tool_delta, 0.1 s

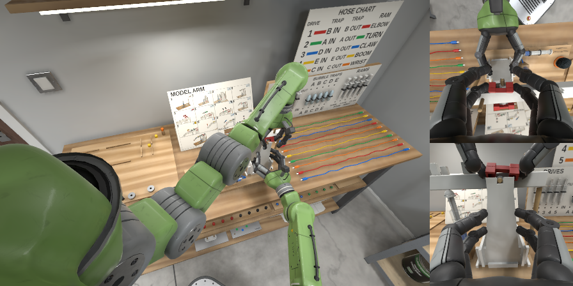R 203 628 482, -28 0 96, 96 0 28, 44, tips 19 -30 146, 18 30 147, -18 35 146, -18 -35 146. L 206 540 478, -3 100 -8, -98 -5 -20, 38, tips 18 27 146, 18 -27 147, -18 -30 147, -18 29 147. Base. Head 29 49. Camera 774, 0 75 66, 100 0 0

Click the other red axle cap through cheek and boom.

R499500500500500500485t500515496i499479494m499474493r499524494 L501500502499488501500t500500500i500500500m500508498r500491498 B500500500 E501500
